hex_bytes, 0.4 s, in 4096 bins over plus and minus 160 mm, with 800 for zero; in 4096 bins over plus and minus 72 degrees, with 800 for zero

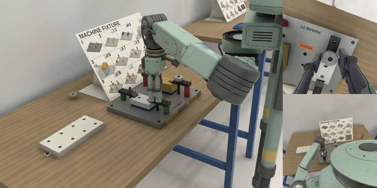R 27 491 959, 0 100 0, -32 0 -95, 42. Base. Camera 581, -3 45 89, 100 6 0

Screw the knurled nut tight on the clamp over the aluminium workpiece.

8008007F67FE8032B3A76800800800
